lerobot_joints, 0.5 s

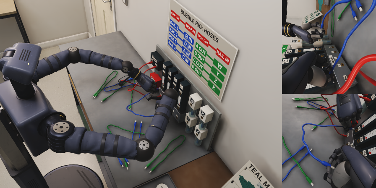R joints 79 51 -74 79 98 -79 -24, 568 -281 106, -28 -12 -95, 57 78 -26, 0, tips 18 36 106, 19 56 108, 7 45 63, -10 43 56, -22 42 51. L joints 87 7 -98 62 106 -25 -78, 691 -130 123, 70 -20 -68, 28 96 0, 0, tips 16 -37 124, 17 -57 125, 7 -45 63, -10 -43 56, -22 -42 51. Torso joints 671. Base. Camera -78 -871 1157, 47 53 -71, 75 -66 0
{"right_j1.pos": 78.5, "right_j2.pos": 50.9, "right_j3.pos": -74.4, "right_j4.pos": 78.8, "right_j5.pos": 98.4, "right_j6.pos": -79.1, "right_j7.pos": -24.1, "right_grip.pos": 0, "right_thumb_x.pos": 18.0, "right_thumb_y.pos": 36.0, "right_thumb_z.pos": 105.7, "right_index_x.pos": 19.1, "right_index_y.pos": 55.8, "right_index_z.pos": 107.7, "right_middle_x.pos": 6.6, "right_middle_y.pos": 44.6, "right_middle_z.pos": 63.1, "right_ring_x.pos": -10.5, "right_ring_y.pos": 43.1, "right_ring_z.pos": 56.4, "right_little_x.pos": -22.0, "right_little_y.pos": 42.2, "right_little_z.pos": 51.2, "left_j1.pos": 87.4, "left_j2.pos": 7.0, "left_j3.pos": -98.0, "left_j4.pos": 61.7, "left_j5.pos": 106.2, "left_j6.pos": -25.5, "left_j7.pos": -77.8, "left_grip.pos": 0, "left_thumb_x.pos": 15.6, "left_thumb_y.pos": -36.9, "left_thumb_z.pos": 124.1, "left_index_x.pos": 16.9, "left_index_y.pos": -57.2, "left_index_z.pos": 125.2, "left_middle_x.pos": 6.6, "left_middle_y.pos": -45.2, "left_middle_z.pos": 62.6, "left_ring_x.pos": -10.5, "left_ring_y.pos": -42.9, "left_ring_z.pos": 55.7, "left_little_x.pos": -21.9, "left_little_y.pos": -41.8, "left_little_z.pos": 50.7, "t1.pos": 670.8, "forward.pos": 0.0, "left.pos": 0.0, "turn_left.pos": 0.0}

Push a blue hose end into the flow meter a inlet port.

{"right_j1.pos": 78.5, "right_j2.pos": 50.9, "right_j3.pos": -74.4, "right_j4.pos": 78.8, "right_j5.pos": 98.4, "right_j6.pos": -79.1, "right_j7.pos": -24.1, "right_grip.pos": 0, "right_thumb_x.pos": 19.8, "right_thumb_y.pos": 51.4, "right_thumb_z.pos": 97.6, "right_index_x.pos": 21.4, "right_index_y.pos": 42.0, "right_index_z.pos": 99.0, "right_middle_x.pos": 6.6, "right_middle_y.pos": 44.7, "right_middle_z.pos": 63.1, "right_ring_x.pos": -10.7, "right_ring_y.pos": 43.4, "right_ring_z.pos": 56.2, "right_little_x.pos": -21.6, "right_little_y.pos": 41.7, "right_little_z.pos": 50.8, "left_j1.pos": 86.0, "left_j2.pos": 5.3, "left_j3.pos": -95.7, "left_j4.pos": 57.6, "left_j5.pos": 107.5, "left_j6.pos": -27.2, "left_j7.pos": -81.7, "left_grip.pos": 0, "left_thumb_x.pos": 17.7, "left_thumb_y.pos": -63.5, "left_thumb_z.pos": 112.3, "left_index_x.pos": 20.8, "left_index_y.pos": -30.3, "left_index_z.pos": 112.1, "left_middle_x.pos": 6.6, "left_middle_y.pos": -45.2, "left_middle_z.pos": 62.5, "left_ring_x.pos": -10.7, "left_ring_y.pos": -43.2, "left_ring_z.pos": 55.6, "left_little_x.pos": -21.3, "left_little_y.pos": -41.3, "left_little_z.pos": 51.1, "t1.pos": 670.8, "forward.pos": 0.1, "left.pos": 0.0, "turn_left.pos": 0.0}
